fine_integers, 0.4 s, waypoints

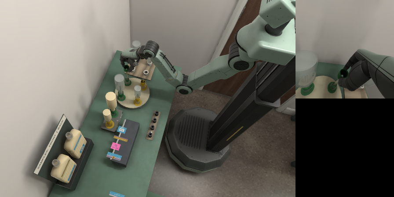R 651 -3 206, 10 16 -98, 89 -46 1, 15, tips 20 32 149, 20 80 150, 8 54 76, -14 52 67. Base. Camera 375 775 1361, 7 -46 -88, -97 -25 5
65062,-288,20570,-26019,-15790,-2539,1548,1952,3204,14861,2020,7960,15010,850,5364,7588,-1358,5220,6718,0,0,0

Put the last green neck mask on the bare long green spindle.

65053,-233,15610,-26012,-15789,-2601,87,2063,4759,14474,2219,6387,14605,850,5367,7580,-1357,5228,6720,9,-1,-1
